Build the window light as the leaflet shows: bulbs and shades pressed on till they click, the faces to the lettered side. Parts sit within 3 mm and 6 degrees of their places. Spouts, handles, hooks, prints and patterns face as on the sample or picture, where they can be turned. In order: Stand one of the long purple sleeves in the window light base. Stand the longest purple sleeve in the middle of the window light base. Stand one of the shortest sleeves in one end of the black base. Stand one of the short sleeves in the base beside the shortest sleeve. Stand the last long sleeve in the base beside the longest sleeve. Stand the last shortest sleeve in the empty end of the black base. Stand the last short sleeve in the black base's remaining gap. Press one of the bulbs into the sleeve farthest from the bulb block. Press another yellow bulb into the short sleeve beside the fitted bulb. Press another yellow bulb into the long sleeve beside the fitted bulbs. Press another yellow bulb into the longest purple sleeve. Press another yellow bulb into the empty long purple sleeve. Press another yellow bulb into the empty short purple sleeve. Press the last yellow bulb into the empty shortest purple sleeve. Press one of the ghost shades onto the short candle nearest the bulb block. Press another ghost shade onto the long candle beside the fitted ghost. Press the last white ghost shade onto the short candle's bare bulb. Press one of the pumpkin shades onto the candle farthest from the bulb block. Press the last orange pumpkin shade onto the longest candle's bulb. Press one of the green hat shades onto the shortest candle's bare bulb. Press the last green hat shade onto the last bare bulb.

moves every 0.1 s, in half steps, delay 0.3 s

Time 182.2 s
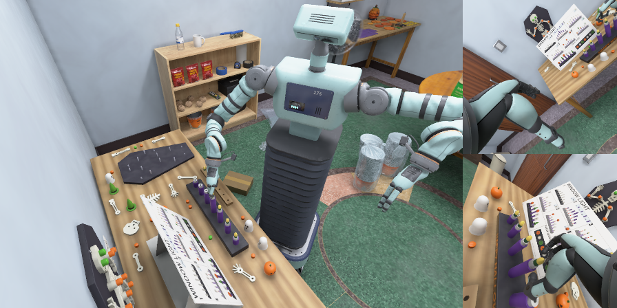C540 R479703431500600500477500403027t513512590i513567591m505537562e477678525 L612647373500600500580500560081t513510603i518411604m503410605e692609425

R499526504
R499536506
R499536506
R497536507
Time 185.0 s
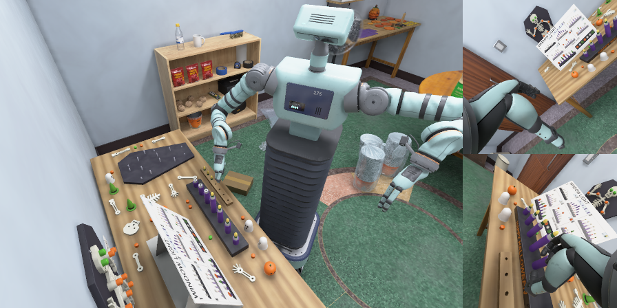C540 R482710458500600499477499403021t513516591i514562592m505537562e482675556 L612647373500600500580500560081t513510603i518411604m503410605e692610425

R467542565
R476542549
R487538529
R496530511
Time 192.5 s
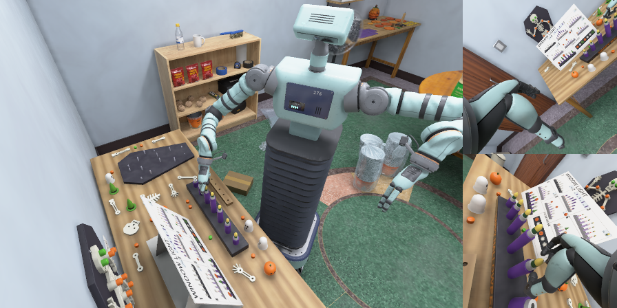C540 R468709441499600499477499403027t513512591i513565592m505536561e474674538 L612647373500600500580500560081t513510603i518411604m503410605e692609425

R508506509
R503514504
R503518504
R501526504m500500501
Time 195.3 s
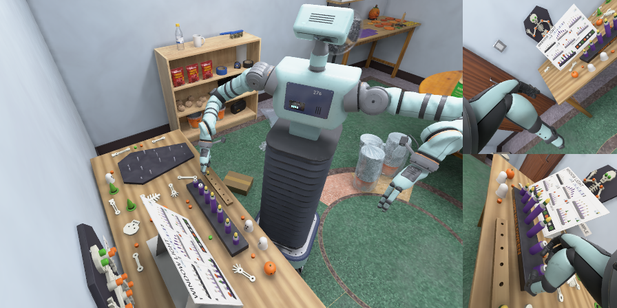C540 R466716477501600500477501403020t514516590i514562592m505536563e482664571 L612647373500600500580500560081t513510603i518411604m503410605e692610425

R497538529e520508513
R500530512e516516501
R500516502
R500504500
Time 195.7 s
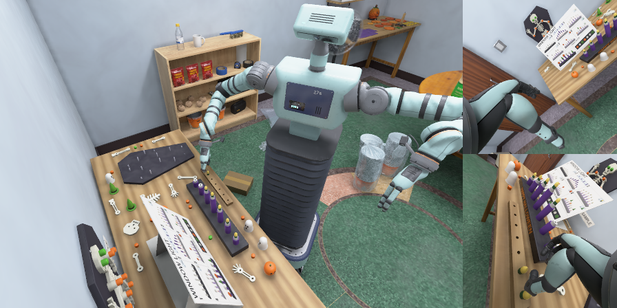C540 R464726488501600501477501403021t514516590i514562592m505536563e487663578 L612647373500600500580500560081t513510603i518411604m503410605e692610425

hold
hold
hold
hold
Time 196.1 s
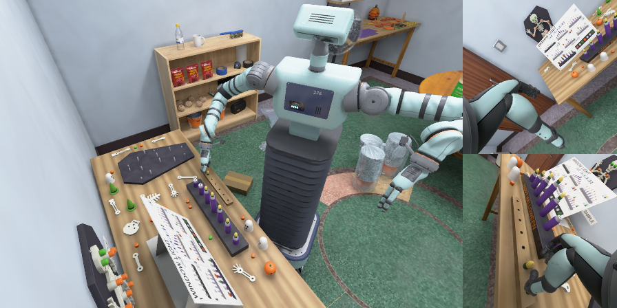C540 R464728488500600501476501403021t514516590i514562592m505536563e488664578 L612647373500600500580500560081t513510603i518411604m503410605e692610425

hold
R502508500t500505501i500495500
R504520497498500500500
R502524498t500504500i501495500
R500524500t500502500i500495500
R500518500t500502500i500495500
R500510500i500495500
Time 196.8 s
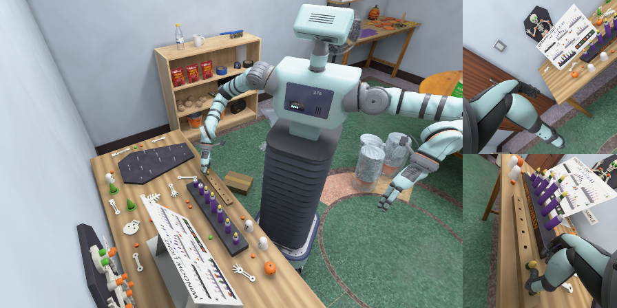C540 R465731488500600500476500403015t514520591i514558592m505536563e490666577 L612647373500600500580500560081t513510603i518411604m503410605e692610425

Rt501503500i501495500
Rt501503500i501495500
Rt501504500i501495500
Rt500504500i500495500
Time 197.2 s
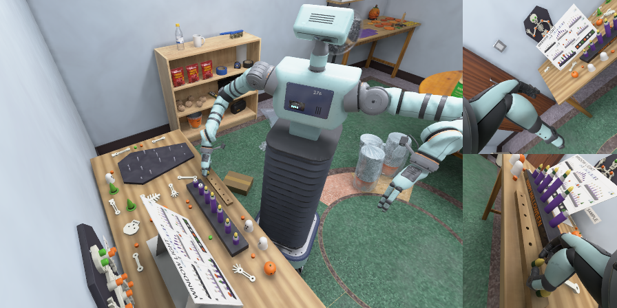C540 R465735488500600500476500403010t514522591i515553592m505536562e490668576 L612647373500600500580500560081t513510603i518411604m503410605e692610425

Ri500495500
Rt500500499i500498499
R500496502t500502498i501497497m500500498
R500484502m500500497
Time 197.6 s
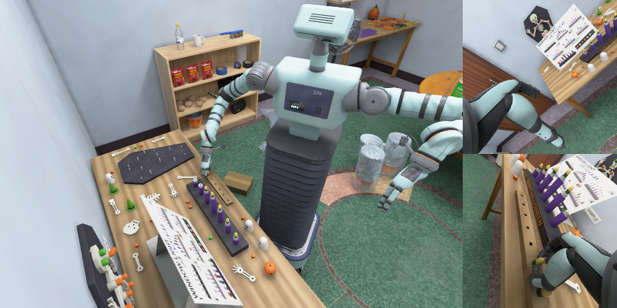C540 R465735488500600500476500403004t515526591i515548592m505536562e490668576 L612647373500600500580500560081t513510603i518411604m503410605e692610425

R500466500t501505498i501496498
R499448496m500500497
R498438488m500500497
R494438465t500504499
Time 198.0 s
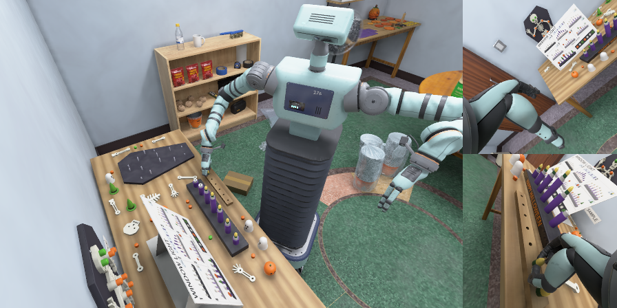C540 R465733488500600500476500403004t515526590i516547591m505536560e489666577 L612647373500600500580500560081t513510603i518411604m503410605e692610425

R492442441m500500497
R489450425e461516440
R489458417
R489460415
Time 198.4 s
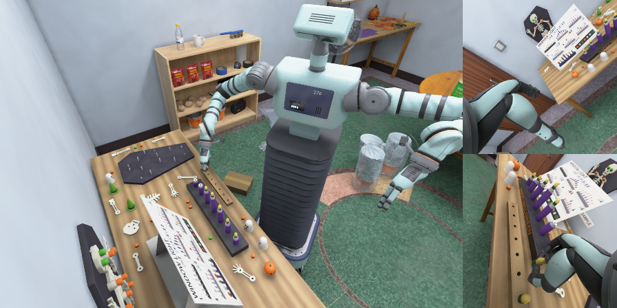C540 R464720482500600500476500403003t515526590i516547592m505536557e483663573 L612647373500600500580500560081t513510603i518411604m503410605e692610425

R487462417m500501499
R489472427
R492486443
R496506468
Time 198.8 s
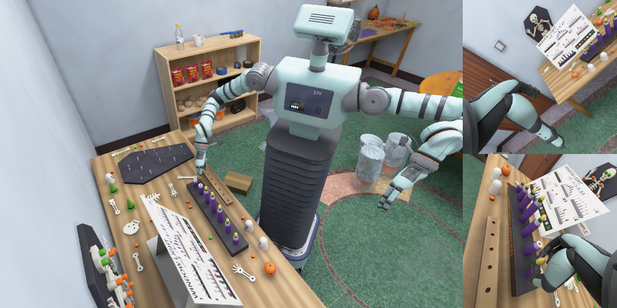C540 R461712464500600500476500403003t515526590i516547592m505536555e474667557 L612647373500600500580500560081t513510603i518411604m503410605e692610425

R500520490
R500514502
R501504504
hold
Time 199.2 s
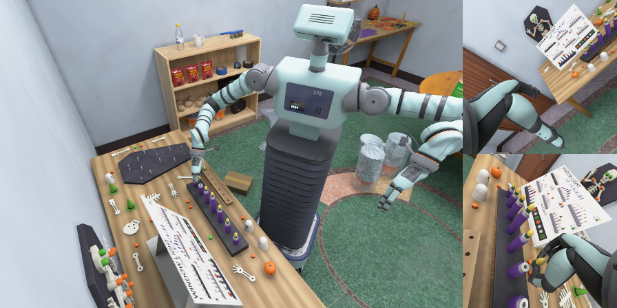C540 R460711453501600500476500403004t515526590i516547592m505537554e472669548 L612647372500600500580500560081t513510603i518411604m503410605e692609425

hold
hold
hold
hold
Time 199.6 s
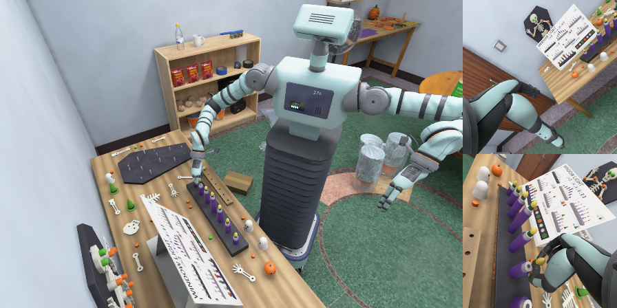C540 R460713453500600500477500403004t515526590i516547592m505537554e473670548 L612647373500600500580500560081t513510603i518411604m503410605e692610425

R502504502498500502500
R502510502497500505500
R500514502
R500514502
R500508502
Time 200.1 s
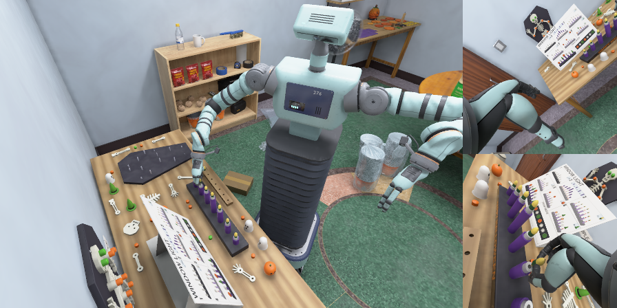C540 R460714453499600499476499403004t515526590i516547592m505537554e474671549 L612647373500600500580500560081t513510603i518411604m503410605e692609425

hold
R500498502
hold
Rt501503499i500497499
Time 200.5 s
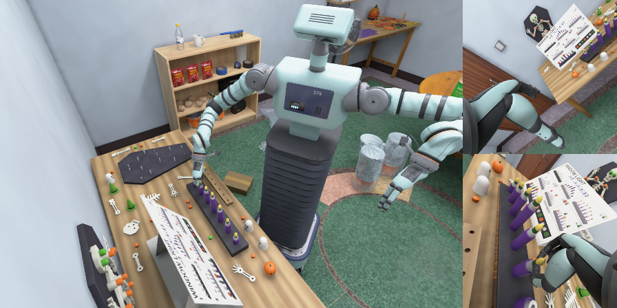C540 R460716453498600499477498403004t515526590i516547592m505537554e475672549 L612647373500600500580500560081t513510603i518411604m503410605e692610425

R500500502t500501500i500499500
R500502502t500499500i500501500
Rt500498500
R500500502t500498500i500502500
R500498502t500497500i500503500
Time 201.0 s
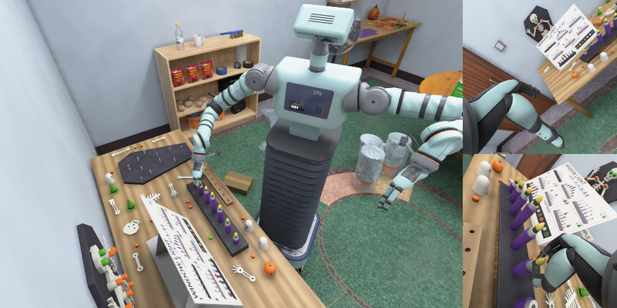C540 R460717453498600499476498403005t515525591i516548592m505537554e475672549 L612647373500600500580500560081t513510603i518411604m503410605e692610425

Rt499495500i499508500m500500501
R500494502t499490500i499513500m500499504
R502492502t497487501i498515499m500500505
R505484505t499492500m500500505e502500502
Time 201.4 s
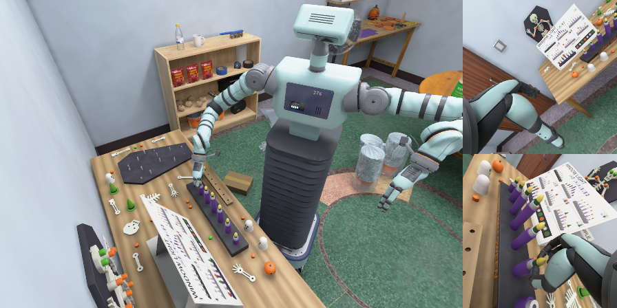C540 R460717453498600499477498403010t514522591i515552592m505537555e475672549 L612647373500600500580500560081t513510603i518411604m503410605e692610425

R508476511t500497500m500500504
R515480518502500498500i499502500m500500503
R520490521504500497500
R515498516
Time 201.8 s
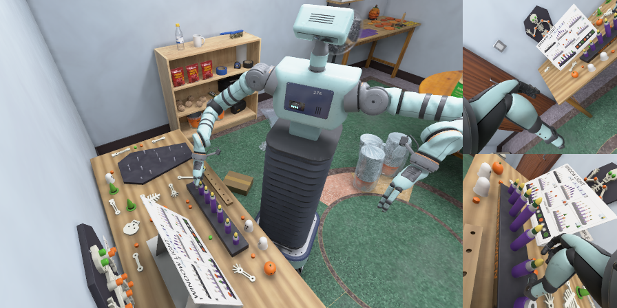C540 R461714454498600499476498403028t513511591i514566591m505537560e475671550 L612647373500600500580500560081t513510603i518411604m503410605e692609425

R508506509
R503514506
R501518504
R501524506
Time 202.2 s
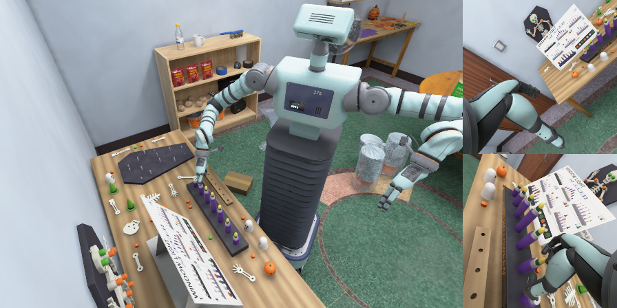C540 R464714457499600500476500403028t513512591i513567591m505537562e475671552 L612647373500600500580500560081t513510603i518411604m503410605e692609425

R501536508m500500502
R499538506
Rm500500503
hold
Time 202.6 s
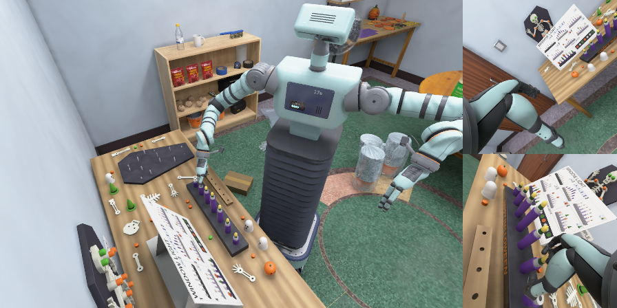C540 R464716457498600498476498403028t513512591i513567591m505537559e477672553 L613647373500600500580500560081t513510603i518411604m503410605e692610425

R499532506
R499512506
R501490504m499499505
R500482502m499499504
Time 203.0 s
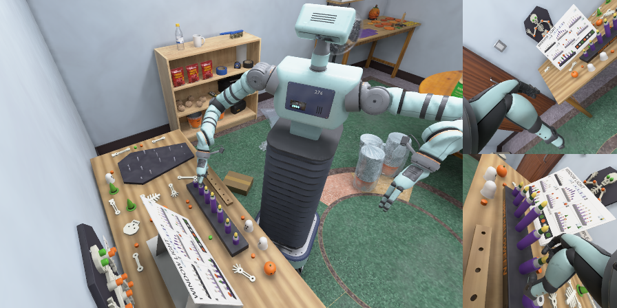C540 R464716457498600497477497403028t513512591i513567591m506538559e477672553 L613647373500600500580500560081t513510603i518411604m503410605e692610425

R500482500m500499502
R500488502m500499500
Rm500500499
hold
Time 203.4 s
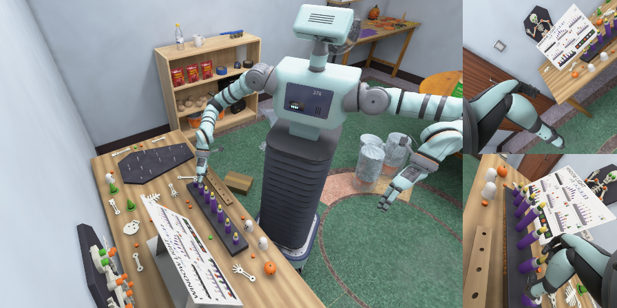C540 R464714457499600500476500403028t513512591i513567591m505537564e475670553 L612647372500600500580499560081t513510603i518411604m503410605e692610425

R500496502m500500499
Rt500503499i500497500
R499482504t499502500i500498500
R499470508500500498500t500504499i501496499m500500498
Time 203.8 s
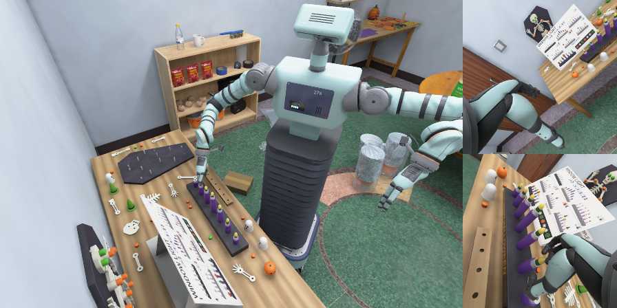C540 R464713457499600500476500403028t513512591i513567591m505537563e475670553 L612647373500600500580500560081t513510603i518411604m503410605e692610425

R497476531t500503500i500497500m501500500
R494490556t500501500i500498500m500500499e509480553
R493504576m500500501e522480569
R491516587t500499500i500499500
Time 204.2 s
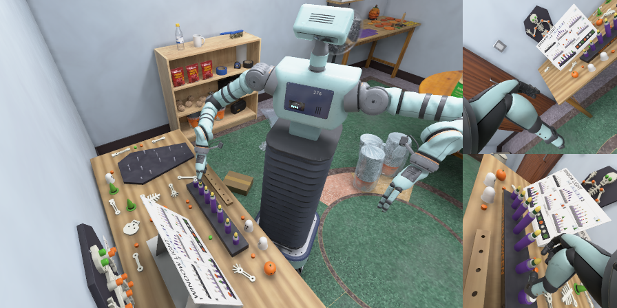C540 R463709460500600500476500403022t513515590i514563591m505536562e474667556 L612647373500600500580500560081t513510603i518411604m503410605e692609425

R490522593t500502499i500496499m500500499
R488522593t501500500i500499500m500501500
R489526589t500503500i500498500m500500499
R490532583t500500501i499502501m500500501
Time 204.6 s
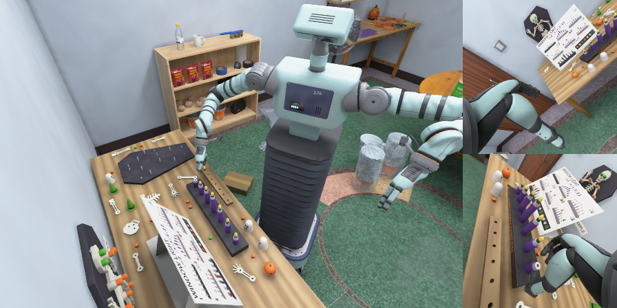C540 R461712478500600500477500403021t513515590i514561591m505536562e480661572 L612647373500600500580500560081t513510603i518411604m503410605e692610425

R494544558i500502500e534498531
R497552531i500502500e526520508
R498546513e516524497
R501534504
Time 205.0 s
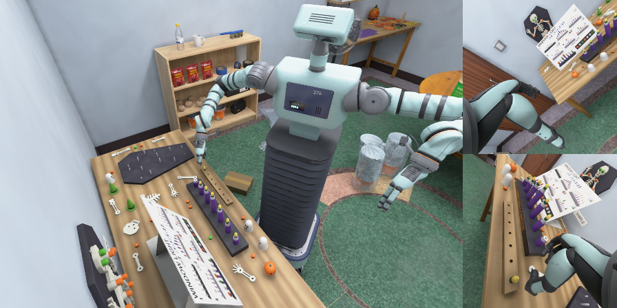C540 R459720495500600500477500403020t513517591i514561591m505537562e487656583 L612647373500600500580500560081t513510603i518411604m503410605e692610425

R500518500
hold
hold
hold
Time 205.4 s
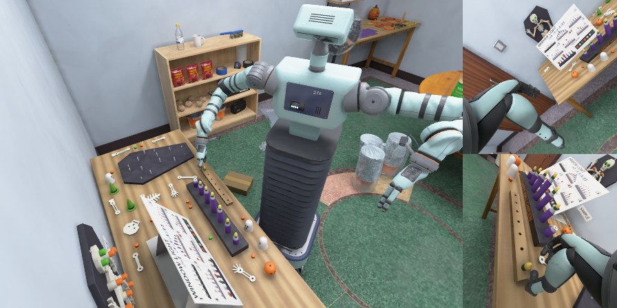C540 R459728496500600500477500403021t513516591i514562591m505537563e490660583 L612647373500600500580500560081t513510603i518411604m503410605e692610425

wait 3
R502508502t501505499i500495500
R502520502
R502526500
R502526500i501495500
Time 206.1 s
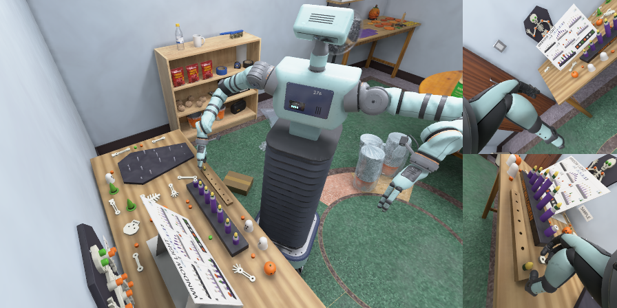C540 R459728496500600500476500403020t513516591i514562591m505537563e490661582 L612647373500600500580500560081t513510603i518411604m503410605e692610425

R500518500t500502500
R500510502i500495500
R500504502t500503500i500495500
Rt500503500i500495500
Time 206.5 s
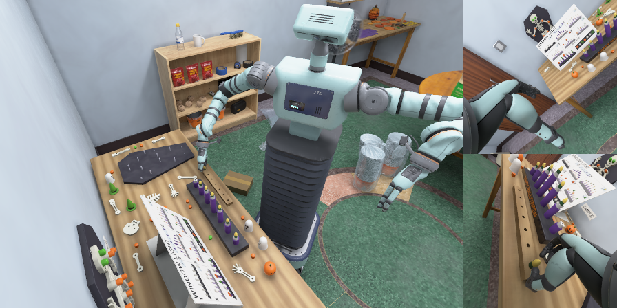C540 R459734496500600500476500403012t514521590i515556591m505537563e491664581 L612647373500600500580500560081t513510603i518411604m503410605e692610425

Rt501503500i501495500
Rt501503500i501495500
Rt500503500i500495500
Rt500499500i500499500
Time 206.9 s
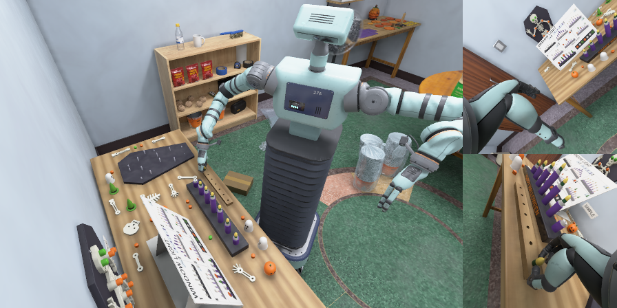C540 R459735497500600500476500403007t514524590i515551592m505537563e491664581 L612647373500600500580500560081t513510603i518411604m503410605e692610425

R500494500t500502499i500498498m500500498
R500482500t500503498m500500497
R500466498498500502500t501505498i501496498
R497454484m500500497
